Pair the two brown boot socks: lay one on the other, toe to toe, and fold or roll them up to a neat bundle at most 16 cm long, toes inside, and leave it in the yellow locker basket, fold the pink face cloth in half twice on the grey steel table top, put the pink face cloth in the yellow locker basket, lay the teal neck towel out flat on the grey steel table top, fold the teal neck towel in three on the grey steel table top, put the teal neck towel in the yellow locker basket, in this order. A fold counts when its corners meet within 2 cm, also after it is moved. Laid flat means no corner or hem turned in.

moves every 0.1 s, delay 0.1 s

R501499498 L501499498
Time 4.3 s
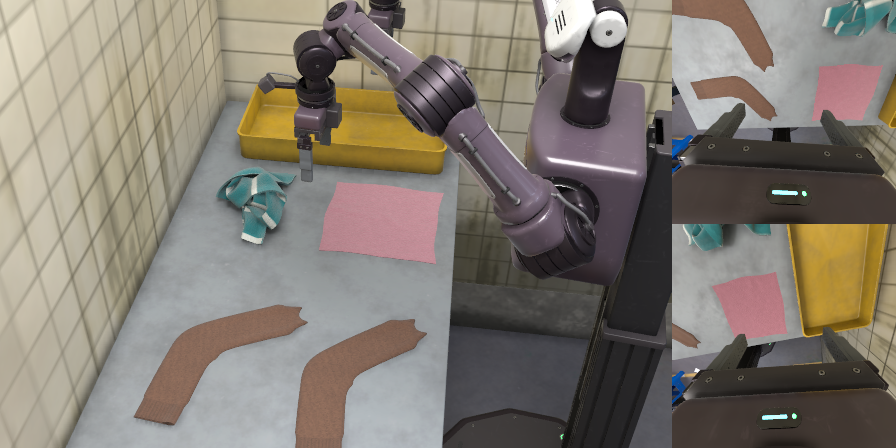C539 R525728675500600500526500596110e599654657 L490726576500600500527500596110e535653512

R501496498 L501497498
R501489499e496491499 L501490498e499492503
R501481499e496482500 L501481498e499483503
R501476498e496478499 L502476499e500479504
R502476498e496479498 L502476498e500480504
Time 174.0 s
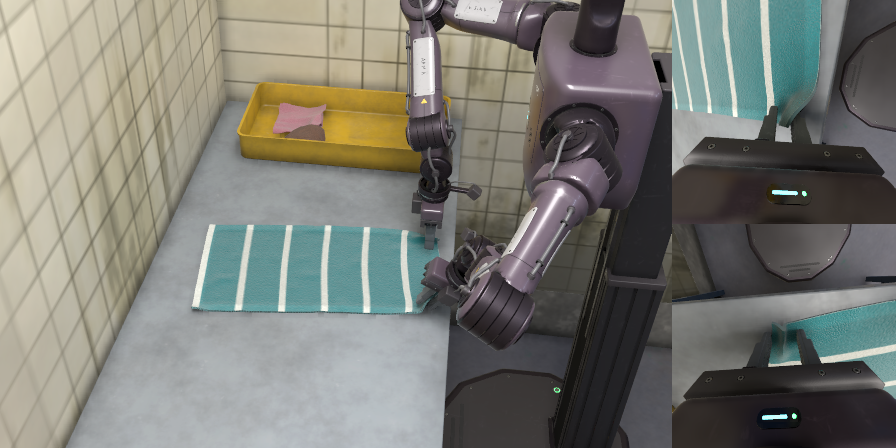C539 R552811617500600500485500401043e548697677 L545809566457585531587548488018e558718472

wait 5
R500499501
hold
R501499501
hold
hold
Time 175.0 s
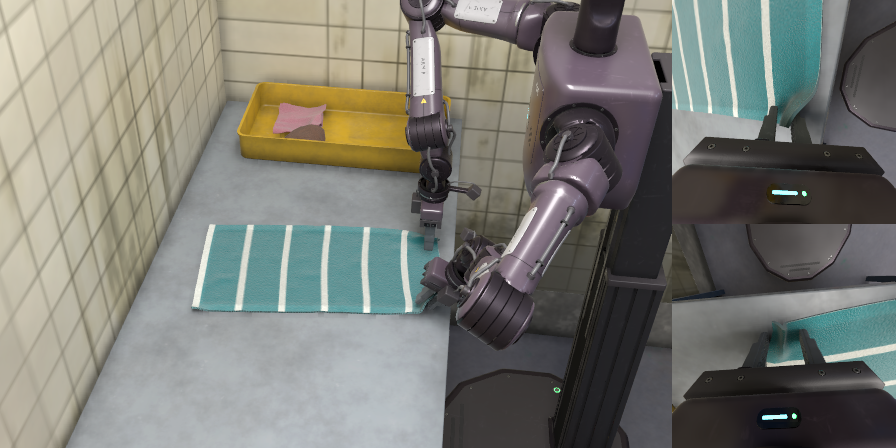C539 R552811618500600500485500401044e548697677 L545809566457585531587548488018e558718472

R501496501 L503496500499501498500
R501492501 L505493499499501496500
R500486500 L506489498499500492500
R500482500500501500500 L507486497499500489500
R496478501500504500500 L502482495498500488500e489486503
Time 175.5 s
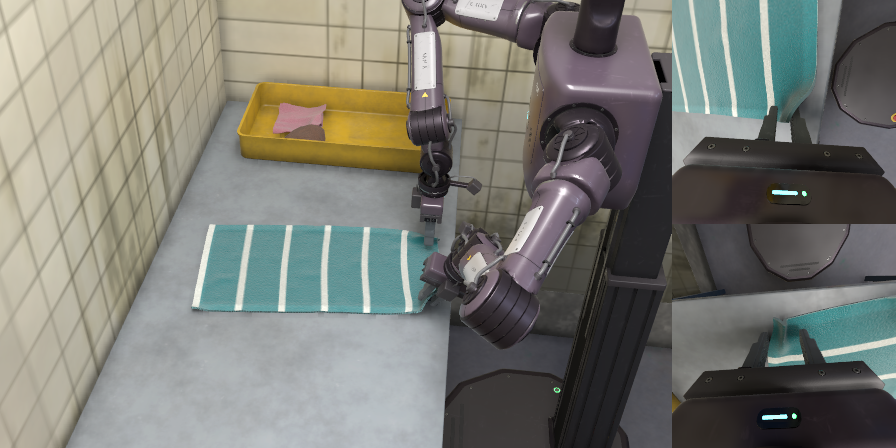C539 R552806617500600500485500401044e549694678 L546805566465589530591540487018e559716470

R489474502499507499500 L495477496498500487500
R482471504499511498500 L486473498498500487500
R471468505499517497500 L473468502497500487500
R461467506499523496500 L461466506497501488504
R454471507498527496500e506488507 L451470508498501489500
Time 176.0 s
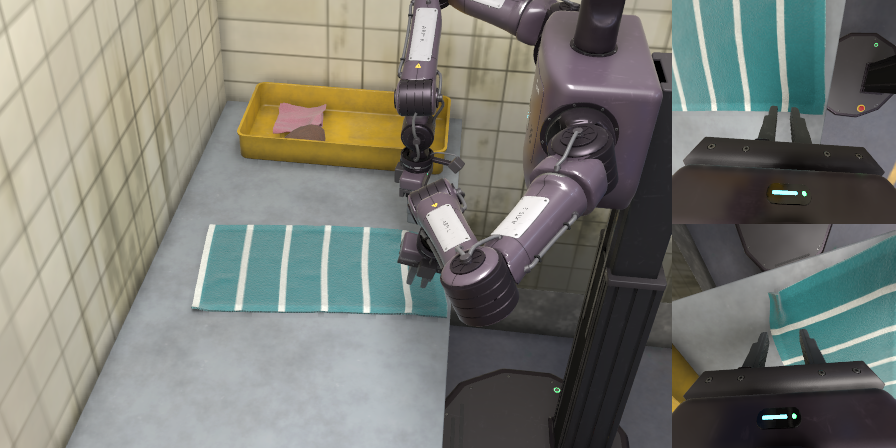C539 R541790619503600498463500407044e552686682 L537791565487595527597518485018e551707473

R450479507497530497500e503492503 L446478510499500491510
R446488507496532497500 L443487511500500494500
R444495508495533496497 L441494511500500496508e476493528
R444499508495533497500 L440498511500500497500e475493533
R444502508496533498500 L440501511499500497504
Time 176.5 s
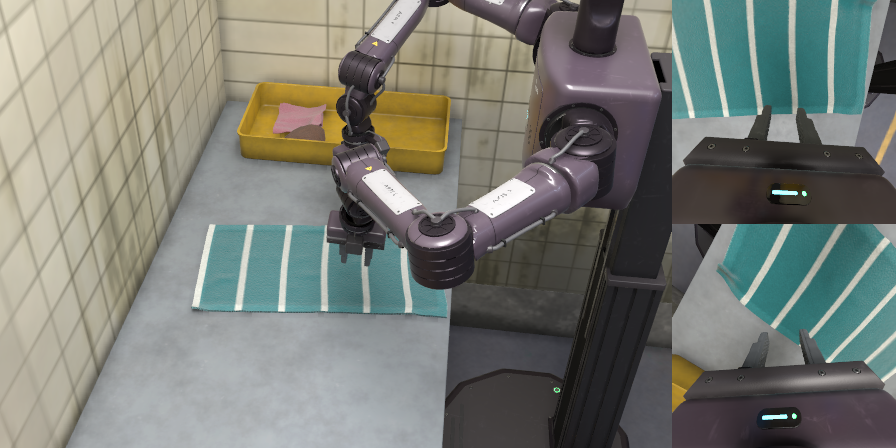C539 R511783624507599487417499444044e553684683 L506783571500597526599504484036e538701486

R446507508496533498500 L442507510499499498500
R449514508495531498500 L446513508500499499500
R454520507495527500500 L451520507
R461522506497523501500 L458523506500499500500
R471519504498518501500 L469520504
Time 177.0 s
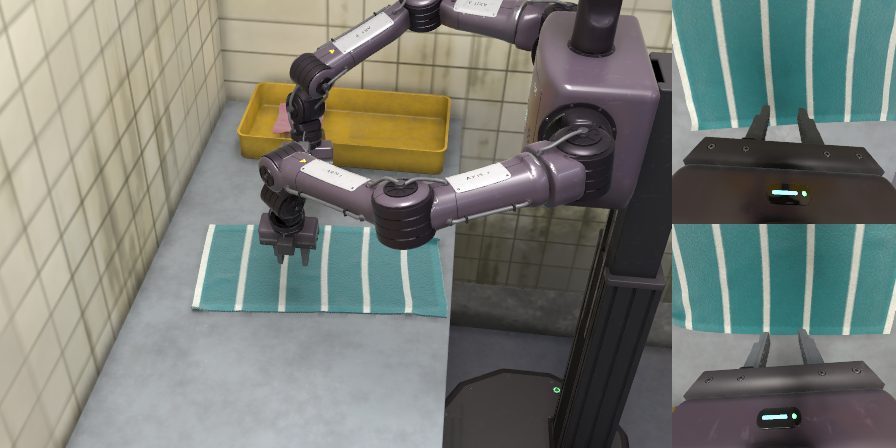C539 R482790628501597476400500499041e547694675 L475790577505597526599499485040e527702508

R482514503498512501500 L480514502
R493506501499506501500 L492507500
hold
hold
R502500500
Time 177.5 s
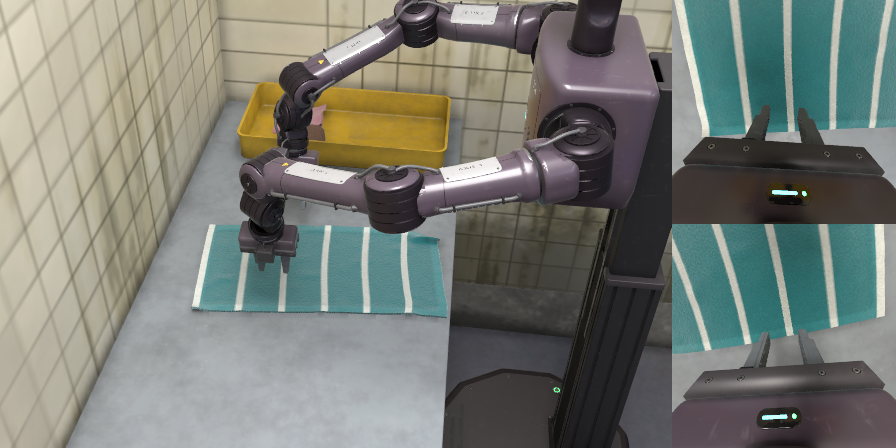C539 R475795629496597474401500515041e545701669 L468795578504597526599500485040e525705521

hold
L501500500
hold
hold
R503498500
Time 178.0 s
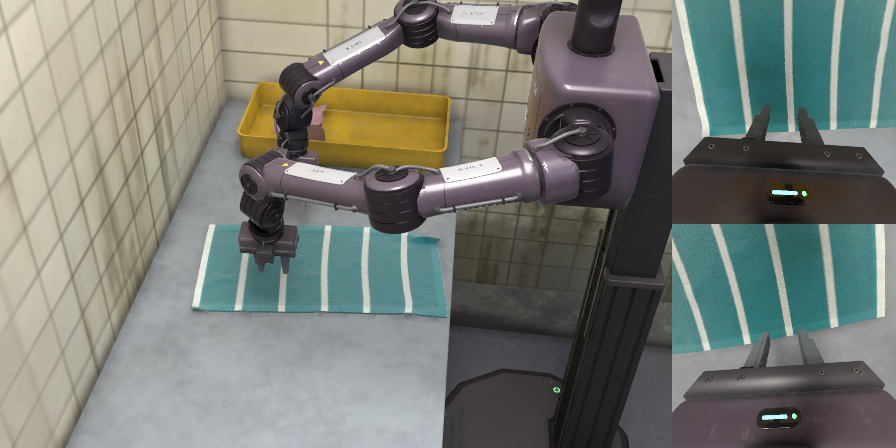C539 R475795629496597474401500515041e545701669 L467795578504597526599500485040e525705521

hold
R502499500
hold
R502500500500500500497
R507499499
R515499498501501500500
R528500498503503499500e508497516
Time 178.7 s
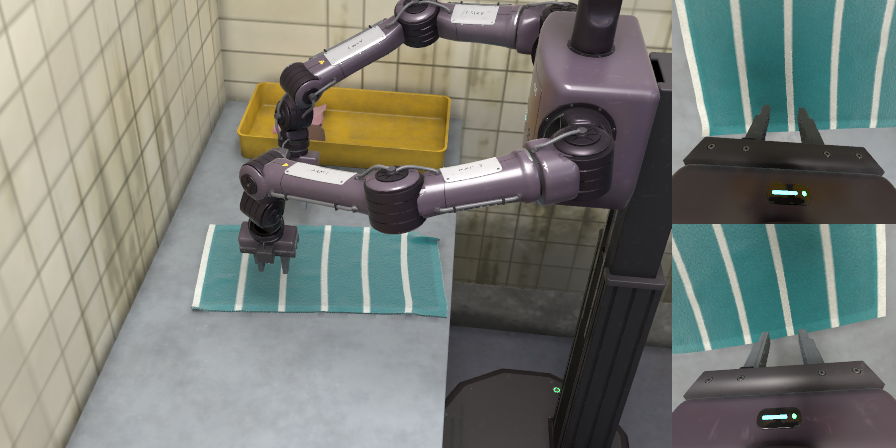C539 R476795629496597474401500514041e545701670 L467795578504597526599500486040e525705521

R542500496504504499500e510495523
R554500494505505498492e515497526
R561500493505506498487e514500524
R564501493506506498500e514501520
R565500492506506498496e512502516
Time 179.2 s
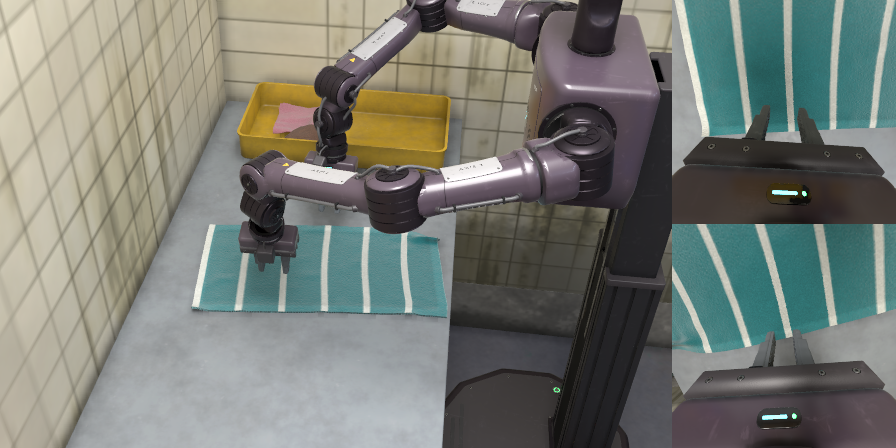C539 R499796626496598483403500523025e553699685 L468795578504597526599500486040e525705521

R565501492506506498500e508504510
R565502493506506498495e504503504
R562500492506506498500e501505501
R559500493506505497500e497506496
R549501494505504498500e494503493
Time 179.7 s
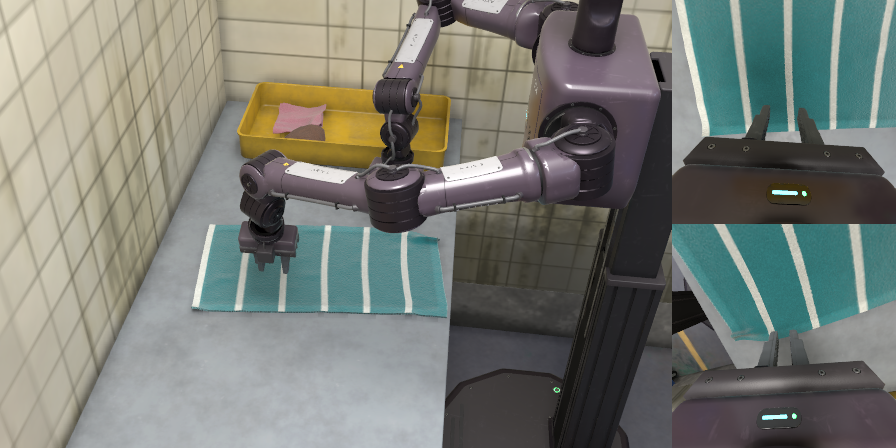C539 R534796622498600494406500535016e558700690 L467795578504597526599500486040e525705521

R536501495503503499500e492494491
R521500498502502499500e493492491
R508499499501501499497
hold
hold
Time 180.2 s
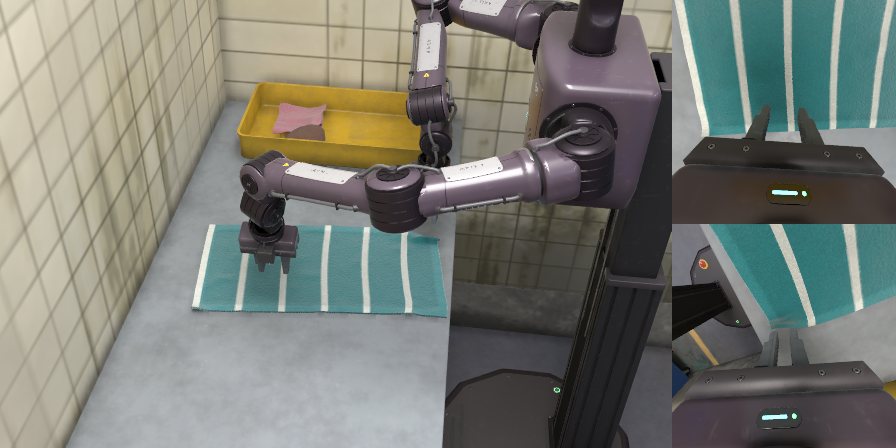C539 R551797620500600500408500539016e555699687 L468795578504597526599500486040e525705521

R501500500500500500497
hold
hold
R501503501
R502509503
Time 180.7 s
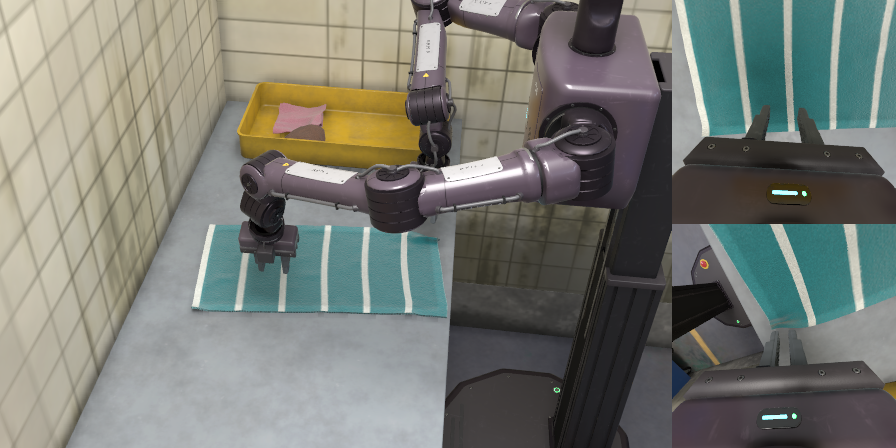C539 R551797620500600500408500539013e555699687 L467795578504597526599500486040e525705521

R503516505
R504521505
R503523504
R503522502
R502517499
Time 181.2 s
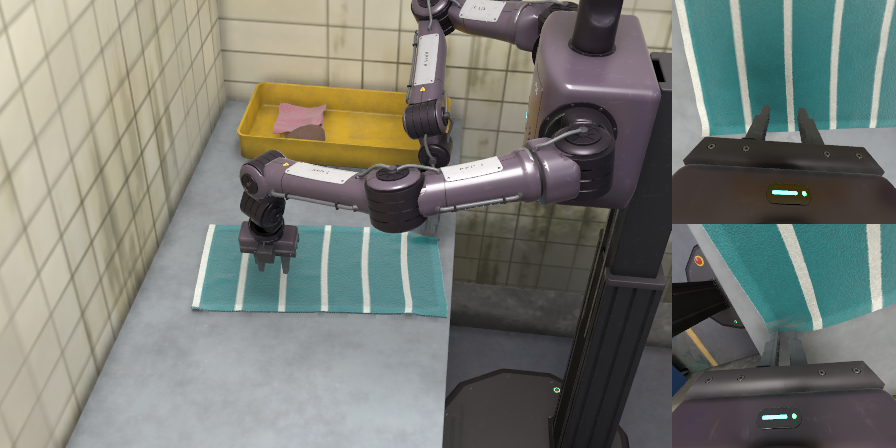C539 R552807622500600500408500539013e556704688 L467795578504597526599500486040e525705521

R501511498
hold
R501500499
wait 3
R501501500
hold
R501500500
